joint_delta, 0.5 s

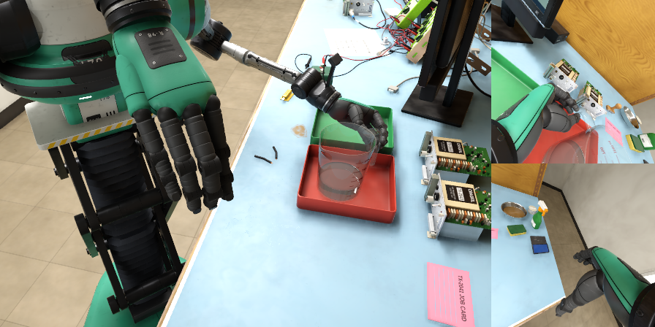R joints 111 17 -83 78 -107 88 -120, 553 9 1297, 0 0 -100, 100 0 0, 96, tips 15 -12 123, 21 106 124, 4 106 125, -13 107 122, -28 104 102. L joints -45 27 39 119 25 -22 111, 365 526 1007, 92 -27 -30, -20 -95 22, 4, tips 17 -42 123, 21 -59 125, 5 -62 124, -13 -63 121, -28 -59 109. Torso joints 372. Camera 866 -110 1557, -67 39 -63, 51 86 -1

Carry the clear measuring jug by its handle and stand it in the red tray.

R500500500501500500500500 L502497499499496503498504t500502500i500498500m500498500r500498500l500498500
